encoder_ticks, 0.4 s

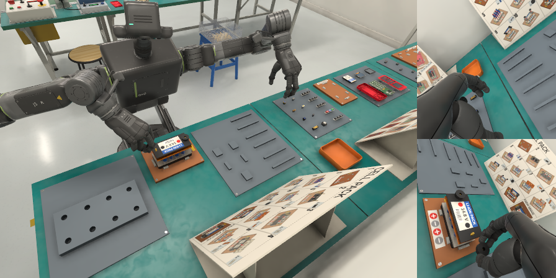R joints 140 56 -88 117 103 -71 23, 496 -151 105, 0 0 -100, 74 67 0, 17, tips 16 30 124, 24 63 126, 7 62 125, -10 43 56, -22 42 51. L joints 136 76 -74 107 89 -95 31, 504 388 147, 0 0 -100, -100 -1 0, 74, tips 15 -2 124, 24 -91 126, 7 -91 125, -10 -40 66, -21 -39 59. Torso joints 72. Base. Camera 960 -217 639, -55 37 -75, 50 86 5
3645,2690,1046,3376,3217,1237,2307,17,16,30,124,24,63,126,7,62,125,-10,43,56,-22,42,51,3600,2918,1205,3267,3056,968,2396,74,15,-2,124,24,-91,126,7,-91,125,-10,-40,66,-21,-39,59,72,0,0,2048

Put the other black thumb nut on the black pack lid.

3599,2627,1064,3338,3241,1273,2225,2,19,47,119,22,52,123,6,56,123,-10,43,56,-21,41,51,3601,2918,1205,3267,3057,968,2396,73,15,-2,124,24,-91,126,6,-90,125,-10,-40,66,-21,-39,59,72,0,0,2048
